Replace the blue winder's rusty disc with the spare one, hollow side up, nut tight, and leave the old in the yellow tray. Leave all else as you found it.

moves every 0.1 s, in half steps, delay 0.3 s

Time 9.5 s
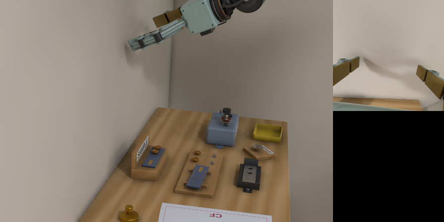C520 R487576621418543538533481592176e598436552

hold
R507504502496500501500
R518512503487498500500
R535520508477494501500
R547528510469492500460
R556536514462492498460
R560540513459492495460
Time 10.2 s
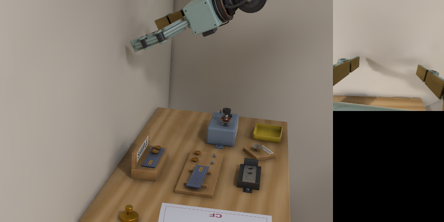C520 R489578621418545535533487594176e599436553

R564542512460492489460
R565542513463492484460
R565544513465494480460
R563542513470494476460
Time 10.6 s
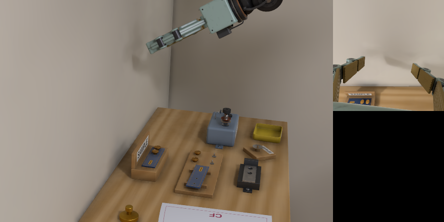C520 R501585624417553518528511595143e606437562

R563540513474494472460
R563540513477496469460
R563542513481496464466
R560542513485498460500
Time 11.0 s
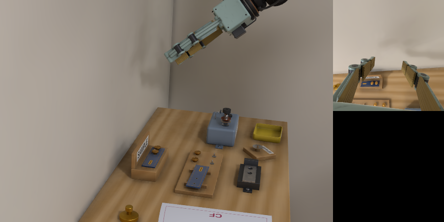C520 R514593626424565500526530592086e611439570

R561540514490498459500
R561540514494500458500
R561540514498500457500
R559538511504500455500
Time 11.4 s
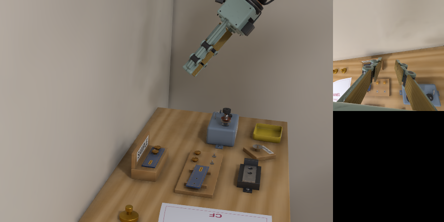C520 R527602629442581489532535588044e612440574

R560536513506502454500
R558536514510502455500
R557538515514502457500
R551540512515502459500
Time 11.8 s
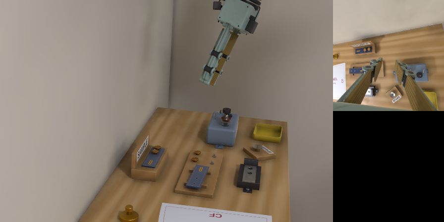C520 R540609631466593488541526587044e610441575

R540542508516502463500
R525546508512500477500
R514542504507500489500
R507528502
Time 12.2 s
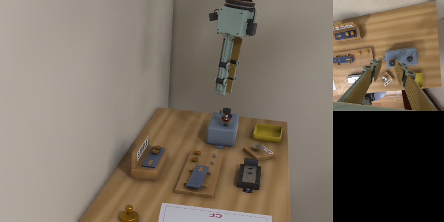C520 R552617634493600496547507588044e603443575

hold
R500500497
hold
hold
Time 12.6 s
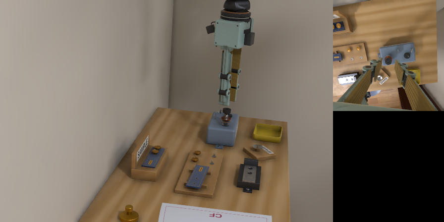C520 R554625635500600500548500588044e598446577

hold
R500516500500500500492
R500532500
R501540502
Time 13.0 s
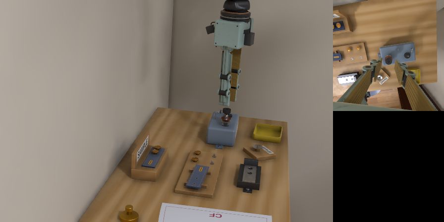C520 R554625635500600500548500588044e598446577

R503534500
R502520499
hold
hold
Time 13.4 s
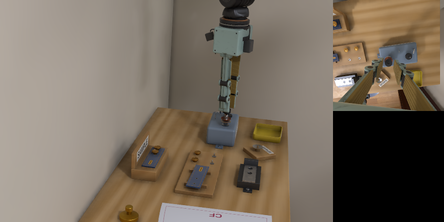C520 R554631635500600500548500588036e595449580

hold
R500500500500500500482
hold
hold
hold
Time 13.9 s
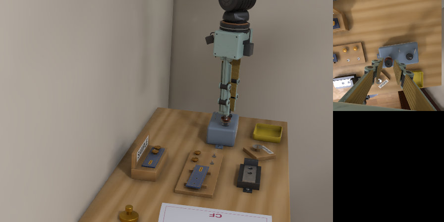C520 R554632635500600500548500588036e594450582

hold
hold
hold
R500500500500500500490
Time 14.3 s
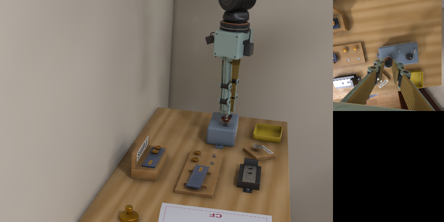C520 R554632635500600500548500588024e594450582

hold
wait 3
R500500500500466500500
R500500500500432500500
R500500500500416500500
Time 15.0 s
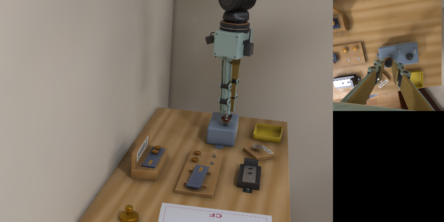C520 R554632635500600500548500588024e594450582

R500500500500414500500
R500500500500416500500
R500500500500416500500
R499500498500416500500
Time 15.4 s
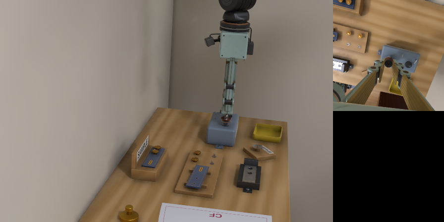C520 R555632635500600500502500600024e594450582

R499500498500416500500
R499500498500416500500
R499500498500416500500
R499500498500414500500
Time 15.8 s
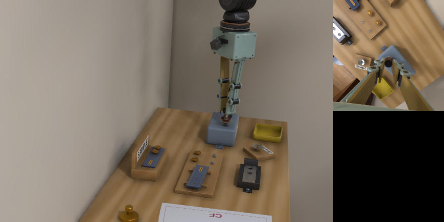C520 R554632635500600500444500583024e594450582

R500500497500414500500
R500500497500416500500
R500500497500416500500
R500500497500416500500
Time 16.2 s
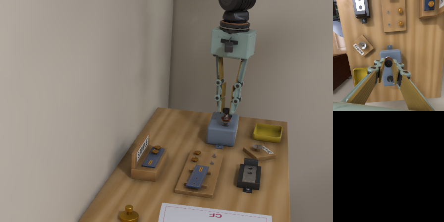C520 R554632635500600500406500534024e594450582

R500500497500416500500
R502500499500416500500
R502500499500416500500
R502500499500416500500
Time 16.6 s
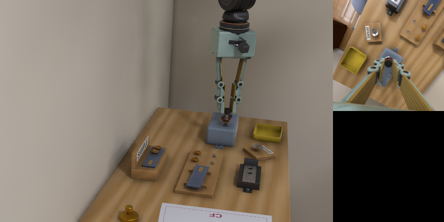C520 R554632635500600500404500474024e594450582

R502500499500416500500
R502500499497414500500
R502500499497414500500
R502500499500416500500
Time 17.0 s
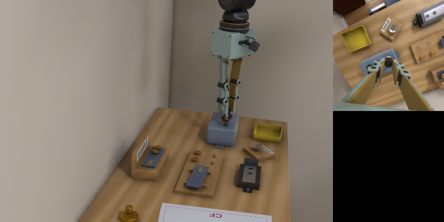C520 R554632635500600501437501423024e594450581

R502500499500416500500
R502500499500416500500
R503500500500416500500
R503500500500416500500
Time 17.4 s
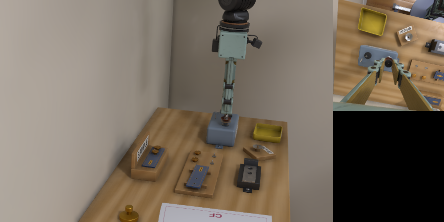C520 R554632635500600500494500400024e594450582

R503500500502416499500
R503500500502416499500
R503500500502416499500
R501500502502416499500
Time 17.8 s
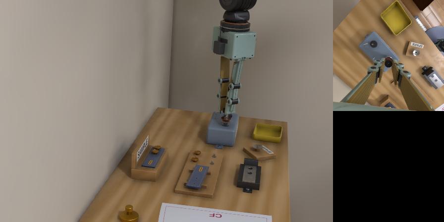C520 R554632635499600500553500415024e595450582

R501500502502416499500
R501500502500416500500
R501500502500414500500
R501500502502416499500
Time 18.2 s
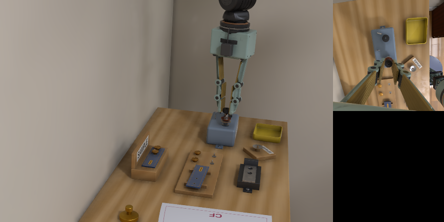C520 R554632635500600500592500462024e594450582

R501500502502416499500
R501500502500438500500
R500500500500470500500
hold
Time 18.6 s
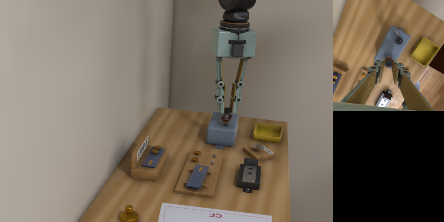C520 R554632635500600500597500522024e594450582

hold
R501500502500500500510
hold
hold
hold
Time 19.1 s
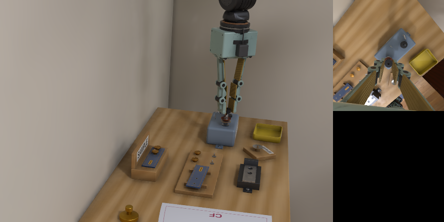C520 R554632635500600500591500542024e594450582

R499500498500508500500
R499500498500536500500
R500500500500566500500
R500500500500582500500
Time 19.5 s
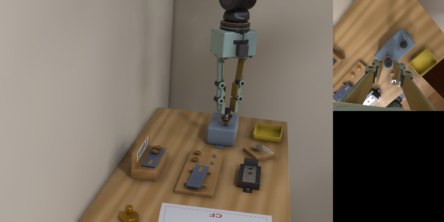C520 R555632635500600500591500542034e595450582

R500500500500582500500
R500500500500582500500
R500500500500582500500
R500500500500582500500
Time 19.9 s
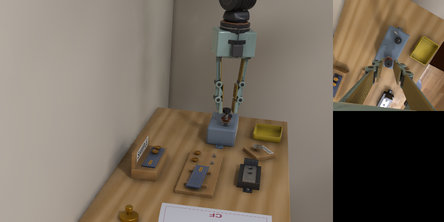C520 R554632635500600500600500503034e595450582

R500498500500582500500
R500498500500582500500
R500500500500582500500
R498502501500582500500
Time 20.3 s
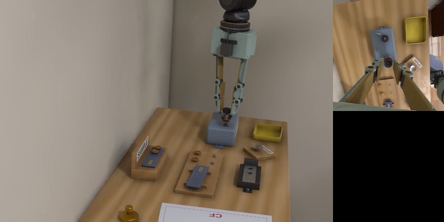C520 R554632635500600500584500446034e595450582

R498500501500582500500
R500498500500582500500
R500500500500582500500
R500500500500582500500
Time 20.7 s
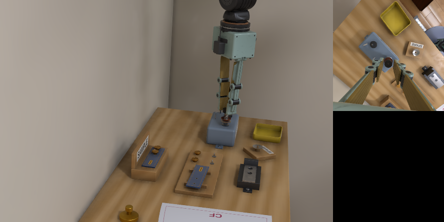C520 R554632635500600500539500408034e595450581

R500500500500582500500
R500500500500582500500
R500500500498582501500
R500500500498570501500
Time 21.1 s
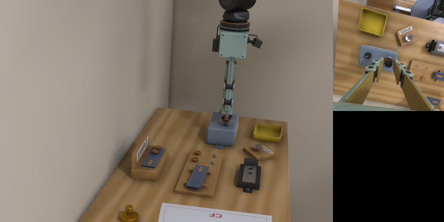C520 R554632635500600501479500402034e594450581

R500500500500540500500
R499500498500514500500
hold
R500500500500498500484
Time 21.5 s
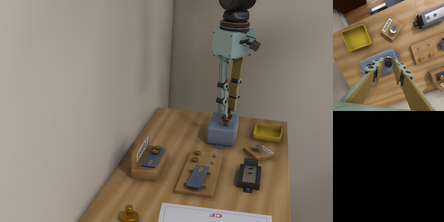C520 R554632635500600500429500429034e595450582

hold
R500500500
hold
hold
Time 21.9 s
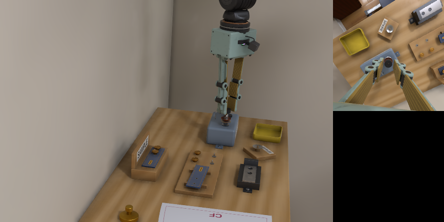C520 R554632635500600500425500434034e595450581

hold
hold
R500500500500500500490
hold
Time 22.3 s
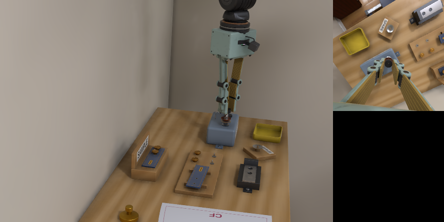C520 R554632635500600500425500433025e595450582

hold
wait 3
R500498500500466500500
R500498500500432500500
R500498500500416500500
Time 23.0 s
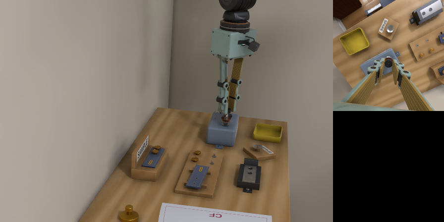C520 R554632635500600500425500433025e595450582

R500498500500416500500
R500498500500414500500
R500498500500414500500
R500498500502416499500
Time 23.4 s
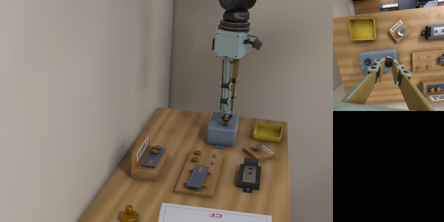C520 R554632635500600500464500407025e595450582

R500498500502416499500
R500498500500416500500
R500498500500414500500
R500498500500414500500
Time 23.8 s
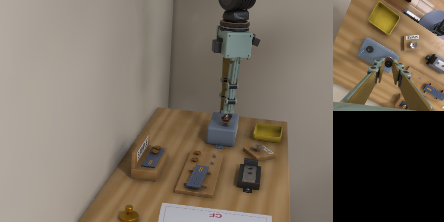C520 R554632635500600500525500403025e594450582

R500498500500416500500
R500498500500416500500
R500498500500414500500
R500498500500414500500
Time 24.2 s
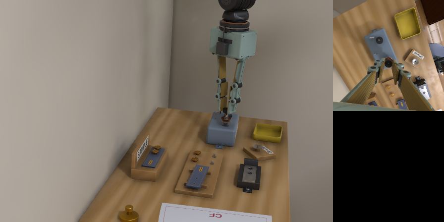C520 R554632635500600500577500437025e594450582

R500498500500416500500
R500498500500416500500
R500498500500418500500
R500498500500444500500
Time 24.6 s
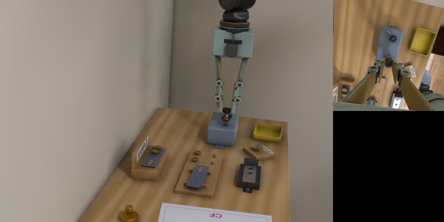C520 R554632635500600500600500494025e594450582

R500498500500476500500
hold
hold
hold
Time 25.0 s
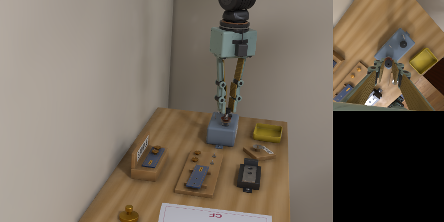C520 R554632635500600500591500541025e594450582

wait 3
R500496500
hold
hold
R500496500500500500510
R500496500500500500509
hold
hold
R500502500500514500500
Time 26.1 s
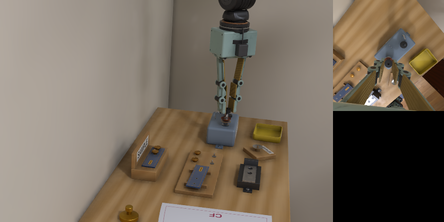C520 R554632635500600500591500542027e594450581

R500500500500546500500
R500500500500572500500
R500500500500584500500
R500500500500586500500
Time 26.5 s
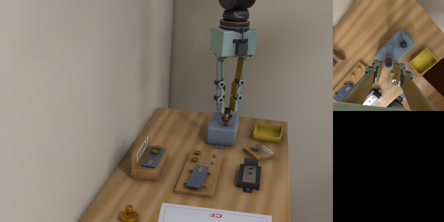C520 R554632635500600500592500538034e595450581

R500500500500584500500
R500500500500584500500
R500500500500586500500
R500500500500586500500
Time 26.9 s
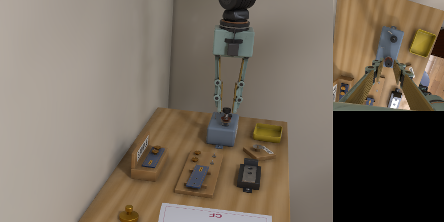C520 R554632635500600500598500482034e595450581

R500500500500584500500
R500500500500584500500
R500500500500586500500
R500500500500586500500
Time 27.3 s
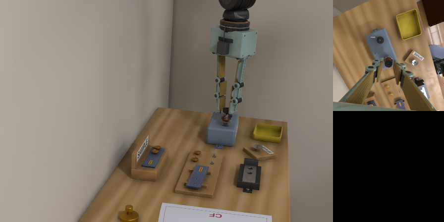C520 R554632635500600500569500428034e595450581

R499500498500584500500
R499500498500584500500
R500500500500584500500
R501500502500586500500
